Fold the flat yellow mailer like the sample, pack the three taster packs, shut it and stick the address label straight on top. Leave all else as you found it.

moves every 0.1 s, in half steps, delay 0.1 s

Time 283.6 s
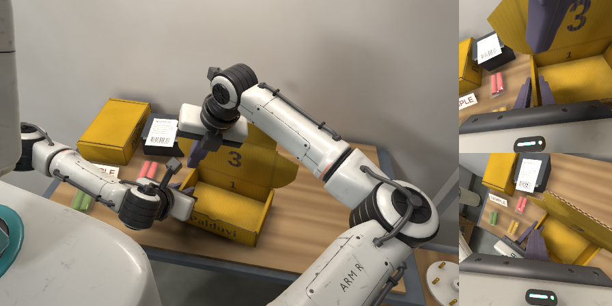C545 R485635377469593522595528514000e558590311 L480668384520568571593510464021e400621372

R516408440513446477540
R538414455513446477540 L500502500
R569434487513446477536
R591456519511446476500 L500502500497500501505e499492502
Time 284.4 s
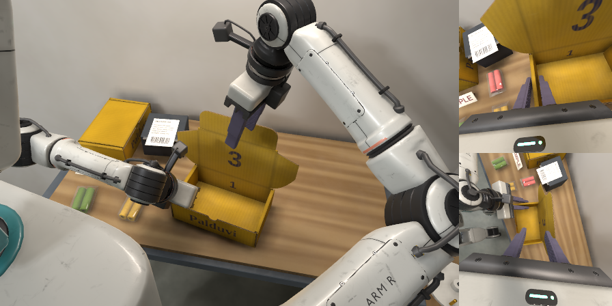C545 R513610374484596523554489583050e563576303 L480669384516582555592507463021e399619373

R560494529509470486500 L499502497446498512500
R519498511505490493500 L499502497452498510500
L499500497472498507500
L501500498
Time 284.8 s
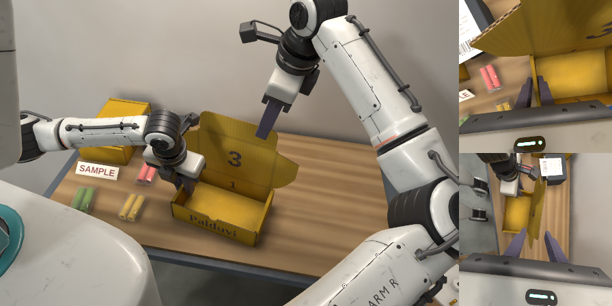C545 R524609380487596525536481591050e563577302 L480669384508597521593500463009e400617374

L501502498500500500500e499494502
R500500504500500500500 L500502500500498500500
R501502530500490500500 L500502513500488500497
R502502558500478500500 L501502526500478500500
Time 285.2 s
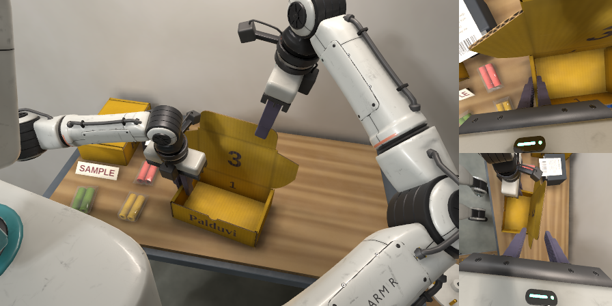C545 R524609381487596525536481591050e563576303 L480669384508598520593500464009e401616374

R501502571500474500500 L501502530500474500500
R502500565500476500500 L502502529500474500500
R501500539501484498500 L502502518500484500500
hold
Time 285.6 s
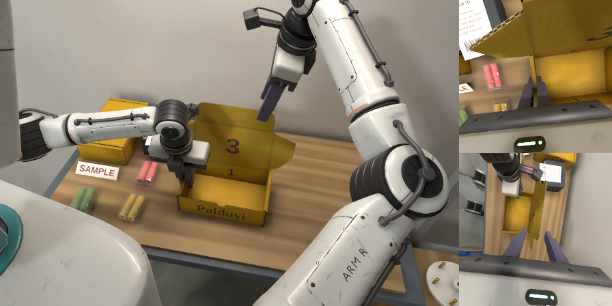C545 R524609394482596521518482597050e554575313 L480669390504598521598500482009e403616373

hold
hold
R499500502
hold
R499504502
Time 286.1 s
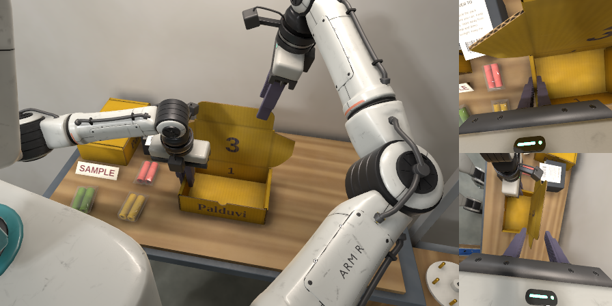C545 R524609395483596522517481597050e553575314 L480669390504598521598500483009e404616373

R498518506e500502500
R495534509497500501500
R492542510
R492544510499500502460
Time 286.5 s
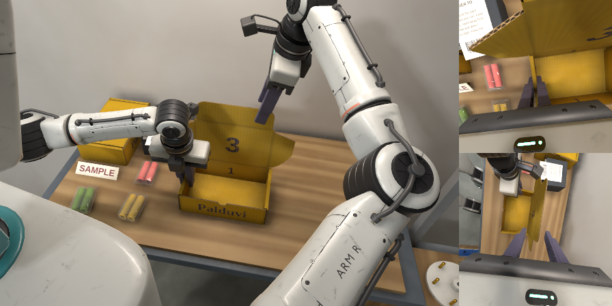C545 R523614396483596521517482597050e553576314 L480669390504598521598500483009e404616373

R493542508498500499460 L500506500
R493540508498500499460 L500510500
R495526507
hold
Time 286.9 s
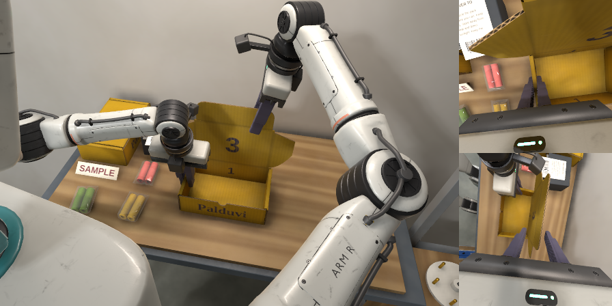C545 R521623398483596520517483597041e552580316 L480669390504598522598500483009e404616373

R502500501500500500477 L500510500497500501500
R502500501504500500500
R502502501520500497500
R503504499539500493500
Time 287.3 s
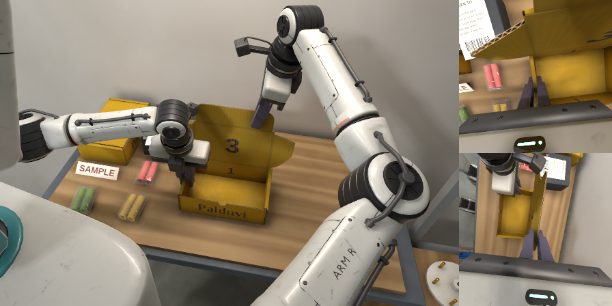C545 R522623398483596524517479596011e553581315 L480669390504598521598500483009e404616373

R501506498553500490500e569530417
R502506501562500489500
R504510501566500488500
R504512501567500487500 L498510499
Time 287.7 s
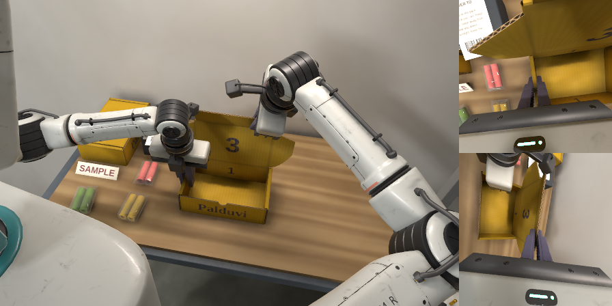C545 R521624398490579561514441579007e567588299 L480669390504598521598500483009e404616373

R504512501564500488500
R503512503559500490500
R502512505555500491500e502582443
R502510507550500491500e490592452
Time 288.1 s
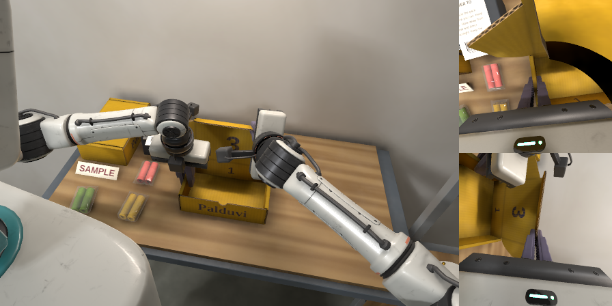C545 R521625397496543590508410543006e573601281 L481669390504598521598500483009e404616373

R502510507548500490500
R502508507548500490500
R502508507543500493500e458600463
R502508507539500493500e445604465
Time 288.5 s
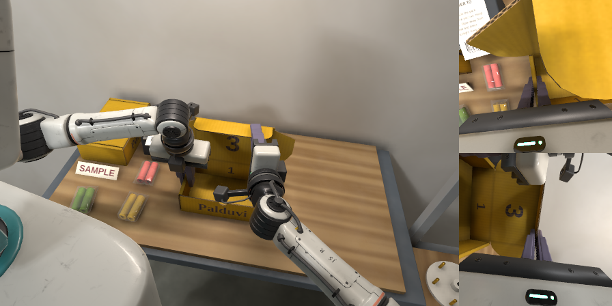C545 R521627398497508600502400508006e570620272 L481669390504598521599500483009e404616373

R502506507534500494500e433602469
R502504507533500493500e411606469
R505510504526502495500
R506512502 L498510499
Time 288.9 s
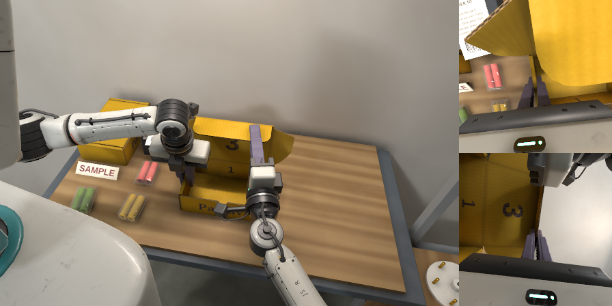C545 R521628399496482598497402482005e555643264 L480669390504598521599499483009e404616373

R503502503497502501525
R501496503483500504500
R500496500473500505500
R501498498469500503500
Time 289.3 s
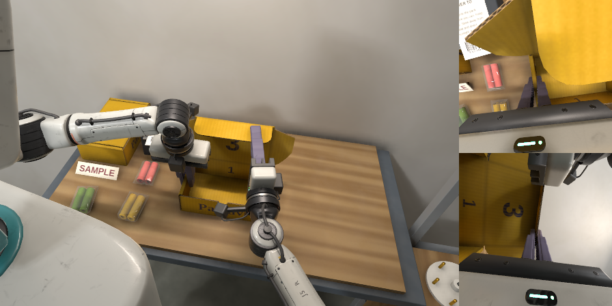C545 R522628399497488599499401488005e554643264 L481669390504598521599500483009e404616373

R501498498470500506500
R500500500466500506500 L498508499499502502523
R500498500459500508500 L498506499
R501496498453500510500 L498504499
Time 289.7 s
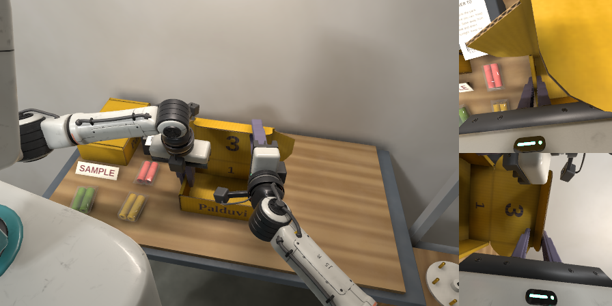C545 R522627398497513599502401513030e567626270 L481669390504598521599500483009e404616373

R499488487449500511500 L498502499
R499474468447500510500
R500462453449498511500 L500482500500498500500
R502450449453498510500 L501438498500496500500
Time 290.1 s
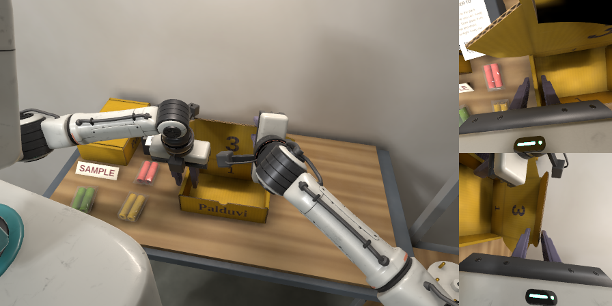C545 R522622393496549587509413549030e573608278 L480669390503598521598500483032e404616373

R511448453454500509500 L497406490500494500500e504440518
R534466461450502507500 L486418463500492500500e493424523
R552488475447502506514 L465450446500492500540e473428522
R559508496447502506500 L429484455500492500540e432440522
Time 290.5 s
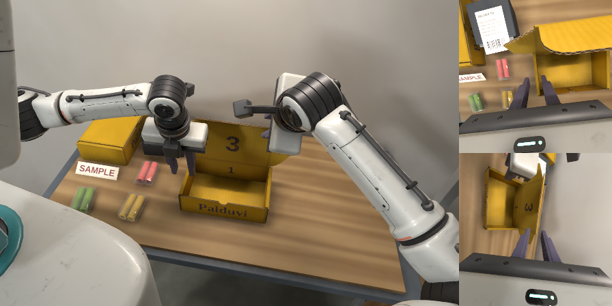C545 R528614384493577564513438577030e573593284 L478652385503598522599500488032e404605377

R556524515447502504500 L400508469497492501540e406460516
R547532528452504503500 L395514484496492500540e399484507
R541532534456504503500 L401510495497494501526
R531530531463504501500 L417508499497496501500
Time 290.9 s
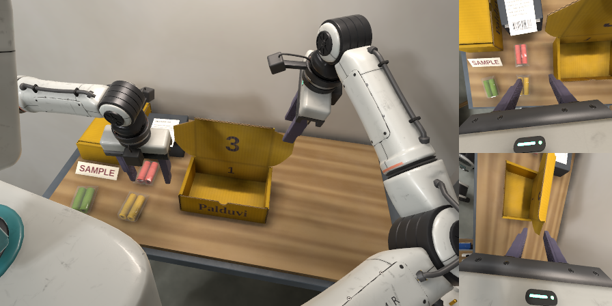C545 R540618388490595530516472595044e566586299 L458652379502598522600499493078e386596380

R524524526473504498500 L434506499497496501500
R522522521477502498500 L445504499499496502500
R522520521477502500500 L449504500499496502500
R517516517481502499500 L437506502500496500500
